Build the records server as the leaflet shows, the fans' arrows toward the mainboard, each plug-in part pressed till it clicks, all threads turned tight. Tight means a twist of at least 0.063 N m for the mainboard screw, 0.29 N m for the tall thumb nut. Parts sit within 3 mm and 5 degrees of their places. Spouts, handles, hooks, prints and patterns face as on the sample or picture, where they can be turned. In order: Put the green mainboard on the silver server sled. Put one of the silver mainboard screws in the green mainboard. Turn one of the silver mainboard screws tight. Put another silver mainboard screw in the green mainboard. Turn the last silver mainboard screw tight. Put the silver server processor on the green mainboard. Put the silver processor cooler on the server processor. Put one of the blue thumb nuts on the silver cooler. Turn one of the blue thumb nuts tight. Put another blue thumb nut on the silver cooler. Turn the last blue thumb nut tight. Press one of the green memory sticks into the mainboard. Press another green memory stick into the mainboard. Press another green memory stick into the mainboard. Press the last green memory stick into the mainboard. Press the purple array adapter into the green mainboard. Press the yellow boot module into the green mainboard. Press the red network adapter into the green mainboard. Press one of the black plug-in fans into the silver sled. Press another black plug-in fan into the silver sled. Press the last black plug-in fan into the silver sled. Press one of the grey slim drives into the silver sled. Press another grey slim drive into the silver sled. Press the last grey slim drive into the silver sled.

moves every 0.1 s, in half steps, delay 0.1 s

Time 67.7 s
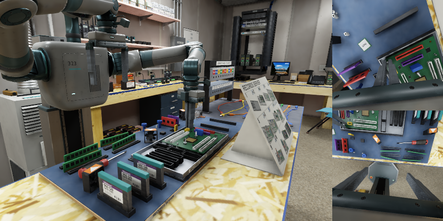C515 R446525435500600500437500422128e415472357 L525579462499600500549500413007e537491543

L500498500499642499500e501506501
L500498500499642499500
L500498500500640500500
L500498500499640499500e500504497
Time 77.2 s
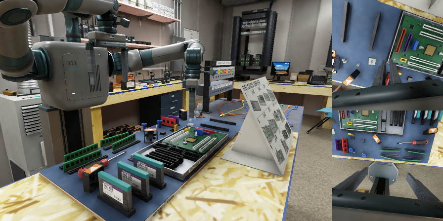C515 R446525435500600500437500422128e415472357 L528567469500600499488499401012e535486553

L521496561501392499500e487506555
L522496560500388500500e485508554
L522498560500384500500e484508555
L522498560500382500500e484512552
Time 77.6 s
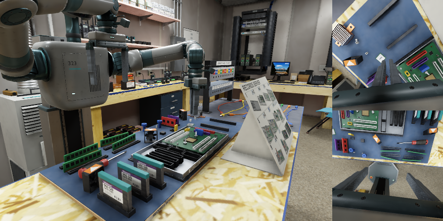C515 R446525435500600500437500422128e415472357 L533567480500600500549499413012e532487564

L521498558501380501500e484512549
L521498558501378501500e483510548
L521498558500376500500e480510551
L522498560500376500500e478512552
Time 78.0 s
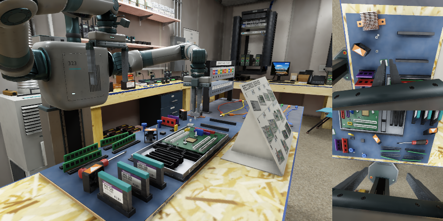C515 R446525435500600500437500422128e415472357 L537567490500600500594500465012e529489574

L521498561500378500500
L521498561500380500500
L521500558500382500500
L521504555501386501500
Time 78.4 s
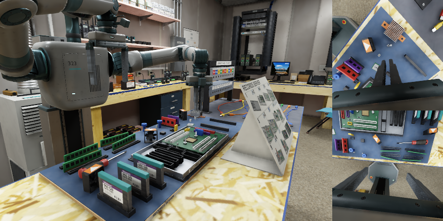C515 R446525435500600500437500422128e415472357 L541567500500600499593500537012e525491584

L518510550501390501500e481512535
L515516544503394500500
L512518533501400499500
L507520521501406499500
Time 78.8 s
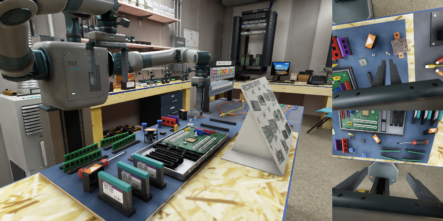C515 R446525435500600500437500422128e415472357 L544569509500600500551501586012e521495591

L501520513500412500500
L500514506500420500500
L499508501500438500500
L497502500500464500500
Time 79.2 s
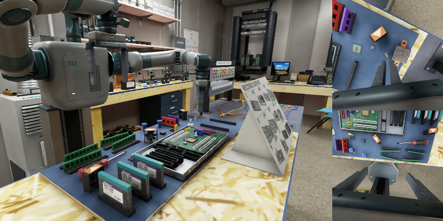C515 R446525435500600500437500422128e415472357 L545573512500600500500500600012e520497593

L497500500500484500500
hold
hold
hold
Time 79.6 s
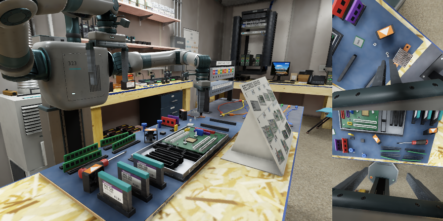C515 R446525435500600500437500422128e415472357 L546573512500600500483500599012e520497593

L490506496500494500503
L483516491500490500500
L483526494
L489528500e503504497
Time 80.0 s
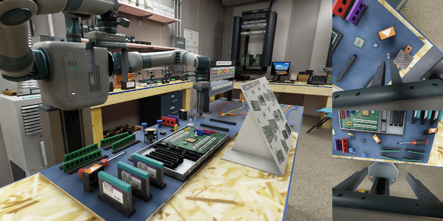C515 R446525435500600500437500422128e415472357 L544575511500600500480500598015e520497593

L494522508499498499500e497500503
L493518513e494504508
hold
L494520511
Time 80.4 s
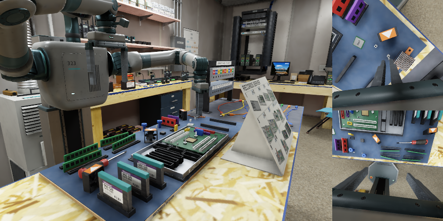C515 R446525434500600500437500422128e415472357 L544576511502600500479501598014e520497593

L494526511
L493530510
L494532511
hold
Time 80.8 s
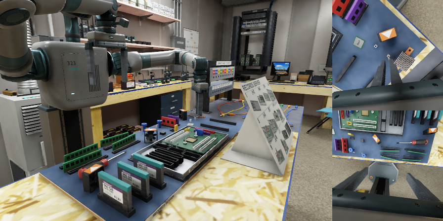C515 R446525434500600500437500422128e415472357 L544576511502600499479501598014e520497593

hold
L494512506
L496496501
L496490496
L497490491
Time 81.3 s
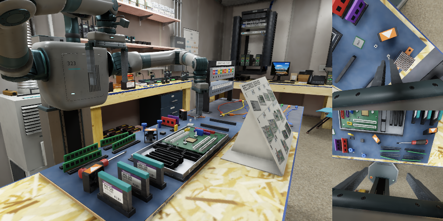C515 R446525434500600500437500422128e415472357 L544576511501600500479500598014e520497593

L497494491
L497502491500500500500
L499512496
L499518499
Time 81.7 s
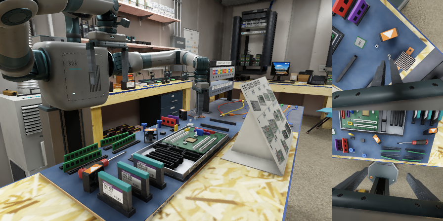C515 R446525435500600500437500422128e415472357 L544576511500600500478500598015e521497592

L497516506
L496508507
L494502511
L494498511
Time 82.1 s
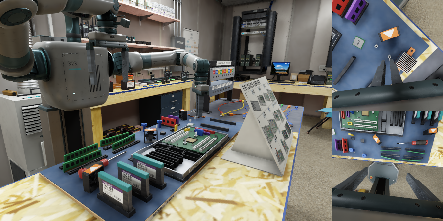C515 R446525435500600500437500422128e415472357 L544579511500600500478500598015e520498592

L494498511
L496498510
L496498507
hold
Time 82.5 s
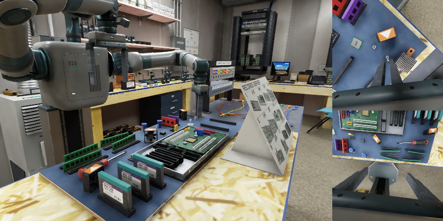C515 R446525435500600500437500422128e415472357 L543579513500600500479500598015e519499594

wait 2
L497500500
L497504500
L497508500
L497508500
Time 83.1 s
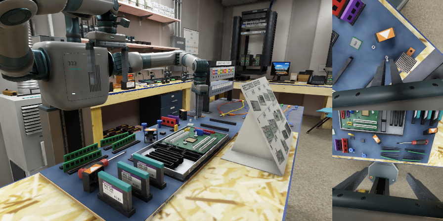C515 R446525435500600500437500422128e415472357 L543579513500600500479500598015e519499594

L497506500
hold
hold
hold
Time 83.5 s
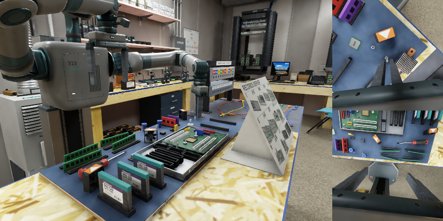C515 R446525435500600500437500422128e415472357 L543580513500600500479500598015e520499594

L497498500500500500485
hold
hold
hold
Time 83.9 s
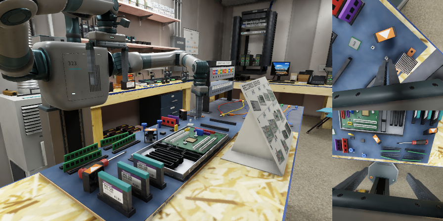C515 R446525435500600500437500422128e415472357 L543581513500600500479500598007e520499594

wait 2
L499494499
L499480499
L499462496500498500500
L500434477500488500500e510470479
L503416452500476500500
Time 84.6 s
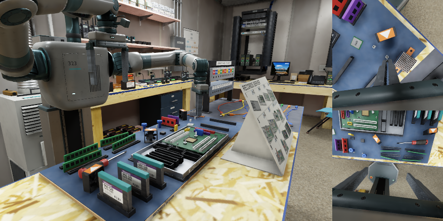C515 R446525435500600500437500422128e415472357 L543577513500600500478500598007e519499594

L512426412501466499500
L520452380501458499500
L523480357500454500500e558446356
L523492349500450500500e552454348
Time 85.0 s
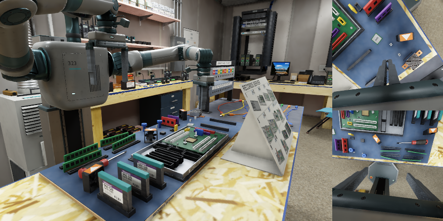C515 R446525435500600500437500422128e415472357 L546566497500600501458499591007e525490582

L523496349499448499500e543462346
L523498349499446499500e534472346
L523498349497446497500e526482346
L524500350497446497500e517488346
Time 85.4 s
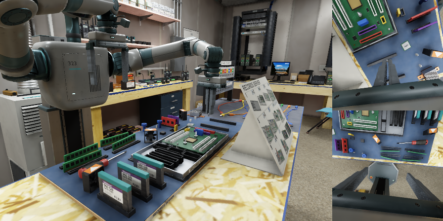C515 R446525435500600500437500422128e415472357 L551566472499600501433499574007e533483556

L524502353497450497500e510498350
L521508364499452499500e503506360
L517518397499458499500e498510392
L509524435499462499500
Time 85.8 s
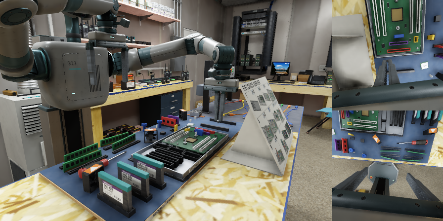C515 R446525434500600500437500422128e415472358 L555567447499600501414499551007e536481531

L505520470497476497500
hold
L499500499499496499500
hold
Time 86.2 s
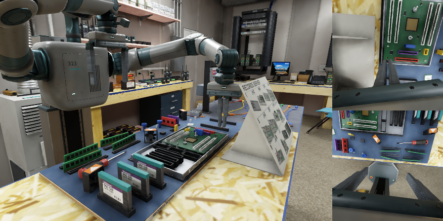C515 R446525435500600500437500422128e415472358 L556570441500600500408500539007e535482522

hold
hold
L497510500
L499522501
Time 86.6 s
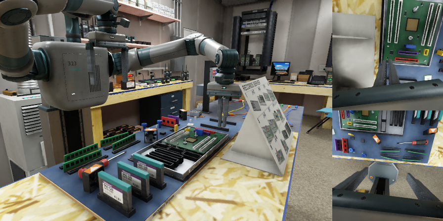C515 R446525434500600500437500422128e415472357 L556570441500600500408500538007e535483522

L499534501
L500536500
L499532499
L499524499500508500500
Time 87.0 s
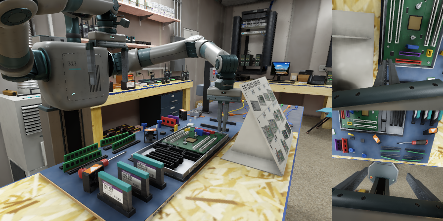C515 R446525435500600500437500422128e415472357 L556576441500600500408500538007e536485521

L499514499500546500500
L501508499500590500500e503518494
L503508497500622500500e503520494
L501508496500636500500e503520492
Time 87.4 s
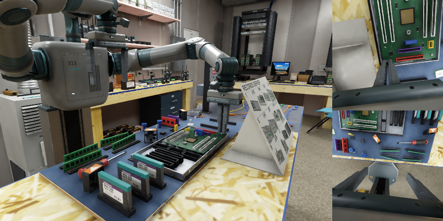C515 R446525435500600500437500422128e415472357 L557577441500600500424500565007e537488521

L500508494500638500500e503522492
L499508493500640500500e503522489
L499508493501640499500
L496508493501640499500
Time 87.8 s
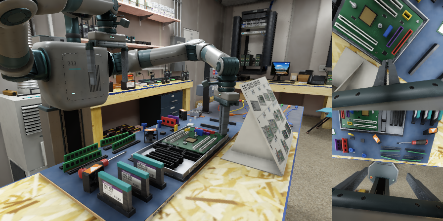C515 R446525435500600500437500422128e415472357 L557577440500600500494500600007e537490521

L494508491500640500500e502520490
L493508493500640500500
L492508494500640500500
L490508496500640500500e503522494
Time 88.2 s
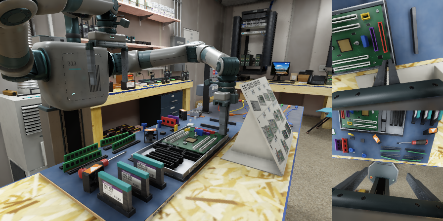C515 R446525435500600500437500422128e415472357 L557577439500600500569500572007e537492520

L489508497500640500500e503520494
L489508500500642500500e501512499
L487508501500642500500
L489508503500640500500
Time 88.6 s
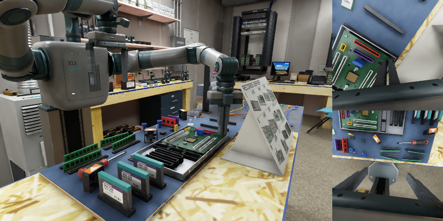C515 R446525435500600500437500422128e415472357 L556577438501600500599499488007e538495520

L490508504501640501500
L489508506501640501500e501514504
L490508507501640501500e501514504
L491508508500634500500e503514503
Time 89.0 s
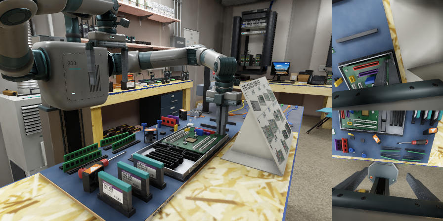C515 R446525435500600500437500422128e415472357 L554577439501600500567500426007e538496521

L493508507501596501500e501514501
Le500508500
hold
L497508503
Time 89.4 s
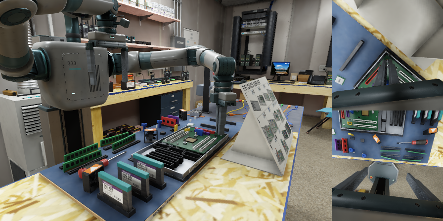C515 R446525435500600500437500422128e415472357 L554577439501600500522500402007e538497522

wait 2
L497496503
L497486503499494501500
L499484499499454501500
L500486497500408500500e497488491
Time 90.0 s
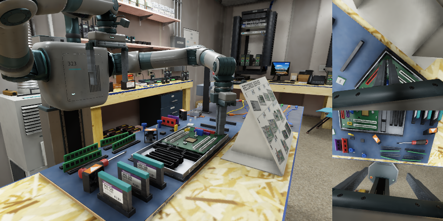C515 R446525434500600500437500422128e415472357 L554577439500600500522500402007e538497522

L500492494500374500500
L503496494500362500500
L504498496500358500500e499496484
L506498497500356500500
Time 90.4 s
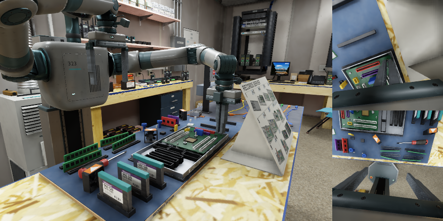C515 R446525435500600500437500422128e415472358 L555576438500600500581500441007e538495521

L506498500500356500500e497488486
L506496500500356500500
L504496501500358500500
L503498503500358500500e499494490
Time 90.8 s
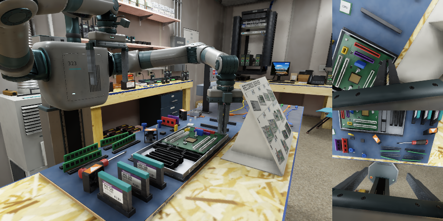C515 R446525435500600500437500422128e415472358 L556576438500600500597500522007e537493521

L504498504500358500500
L503498506500356500500e497486494
L501498507500356500500
L500496508500356500500e497486497
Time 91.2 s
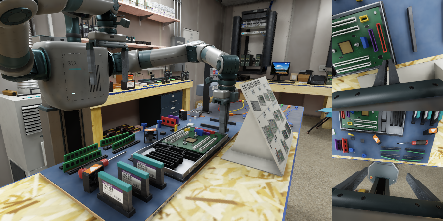C515 R446525435500600500437500422128e415472357 L557576439500600500557500582007e537491520

L497498508500358500500
L497498508500358500500e496482496
L496498507500370500500
L496498504500412500500
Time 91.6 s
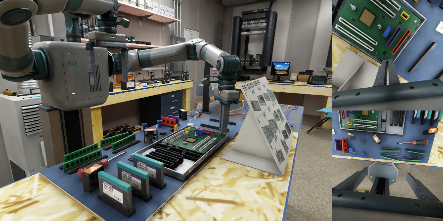C515 R446525435500600500437500422128e415472357 L557576440500600500477500597007e537489521

hold
hold
hold
hold
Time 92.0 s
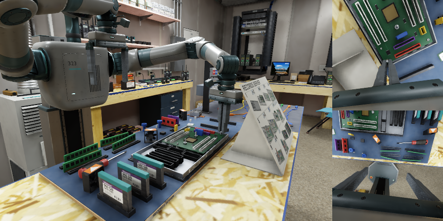C515 R446525435500600500437500422128e415472358 L557576441500600500442500581007e536487521

L499498501
L497500503
L497504503
L497506500
L497508500
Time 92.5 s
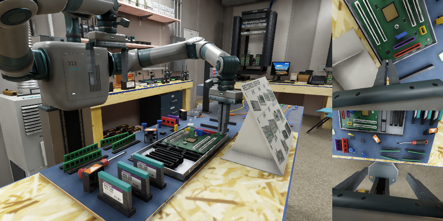C515 R446525435500600500437500422128e415472358 L557576441500600500442500581007e536487521

L497510500499498499500
hold
hold
L499500501500500500500
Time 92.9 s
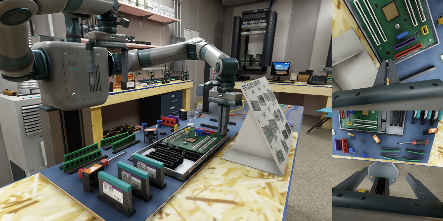C515 R446525435500600500437500422128e415472358 L557578441500600500441500581007e537488521

hold
hold
L500498497500548500500
L501498496501596499500e502516490
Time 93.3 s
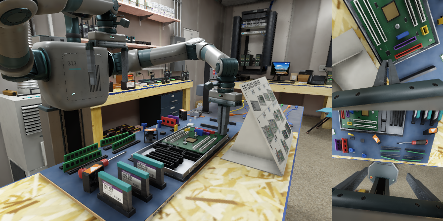C515 R446525434500600500437500422128e415472357 L557578441500600500442500582007e537488521

L500498494501632499500
L499498493501642499500e502518490
L499498493500646500500
L496498493500646500500e500512492
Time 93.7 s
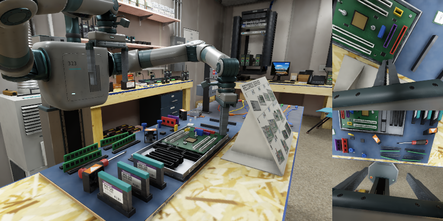C515 R446525434500600500437500422128e415472357 L557578440500600500512500599007e537491521

L494500494500646500500e500512492
L493500496500646500500e500512492
L492500497500646500500e501516496
L490500498499646499500e503518497
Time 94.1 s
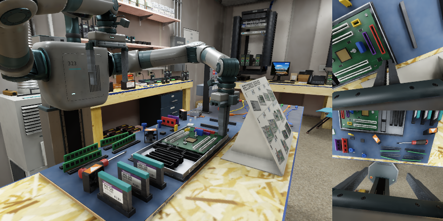C515 R446525434500600500437500422128e415472357 L556578439500600500589500546007e537493520

L492500500499646499500e503518497
L490500501500648500500
L491500503501648499500e501516499
L491500506500646500500e501512501
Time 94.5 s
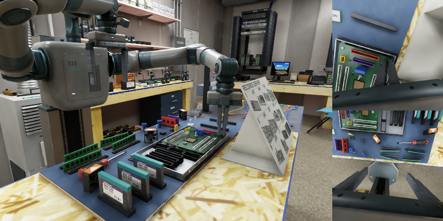C515 R446525435500600500437500422128e415472357 L555578438500600500596500472007e538495521

L493500507500646500500e501510504
L493500507500638500500e501510504
L497500506499598499500
L497500503499552499500
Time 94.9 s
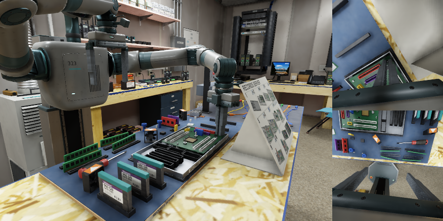C515 R446525435500600500437500422128e415472357 L554578439500600500544500410007e538497522

hold
L499500501
hold
hold
L506496503501500499510
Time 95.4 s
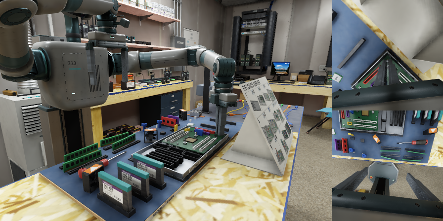C515 R446525435500600500437500422128e415472357 L554578440500600499530499405007e538497523

L510494504501492499505
L508492503500452500500
L501492501500406500500e499494493
L499494501500372500500e497488494
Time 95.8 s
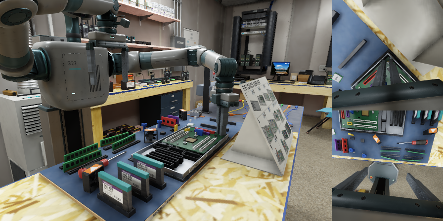C515 R446525435500600500437500422128e415472357 L556578440500600500537500407012e538497523

L497496500500360500500
L497498500500358500500
L499496499500356500500e497490491
L497496500500356500500
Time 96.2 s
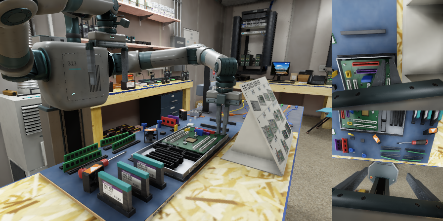C515 R446525435500600500437500422128e415472358 L556578440500600500592500460012e538495523

L497496500500356500500
L497498500500356500500e497490491
L497498500500356500500
L499498501500356500500
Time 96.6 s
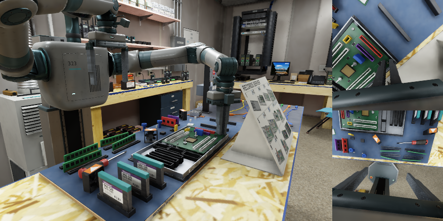C515 R446525435500600500437500422128e415472358 L556578440500600500591500542012e538493522

L497498500500356500500e497490491
L497498500500356500500
L497498500500356500500e496486490
L497498500500356500500
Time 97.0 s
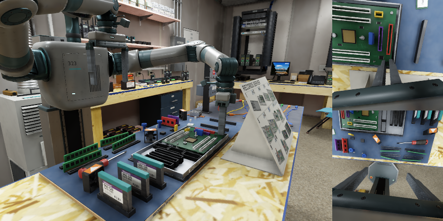C515 R446525435500600500437500422128e415472357 L556578440500600500528500596012e537491521

L497498500499356499500e496484490
L497498500499356499500
L497500500500356500500
L497502500500356500500e496488487
